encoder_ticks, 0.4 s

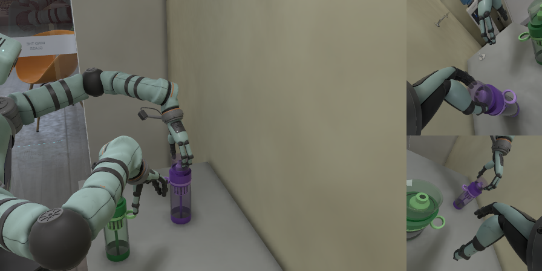R joints 94 83 -70 131 -116 65 -160, 449 -150 1006, 0 1 -100, 78 63 0, 81, tips 13 -10 103, 18 89 104, 4 90 105. L joints 102 47 -75 81 130 -68 -2, 573 19 1017, 0 0 -100, -29 96 0, 47, tips 12 -9 104, 17 -69 105, 4 -69 106. Torso joints 197. Base. Camera 302 -1028 1606, 28 86 -43, 95 -31 1
3116,2987,1257,3539,730,2792,230,81,13,-10,103,18,89,104,4,90,105,3214,2586,1197,2967,3527,1278,2022,47,12,-9,104,17,-69,105,4,-69,106,197,0,0,2048

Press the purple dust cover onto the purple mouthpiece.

3116,2987,1257,3539,730,2792,230,81,13,-11,103,18,89,104,4,89,105,3210,2587,1197,2969,3523,1281,2021,32,15,-39,98,16,-51,102,3,-59,104,197,0,0,2048
